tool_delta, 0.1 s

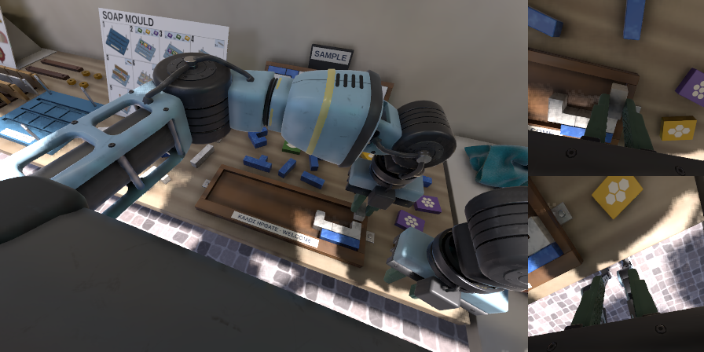R 233 393 72, 1 100 1, 83 0 -56, 30. L 212 409 222, 0 100 0, 94 0 -34, 18. Base. Head 21 53. Camera 1327, 0 80 60, 100 0 0

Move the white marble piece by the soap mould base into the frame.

R500500500 L500500500500500501491 B500500500
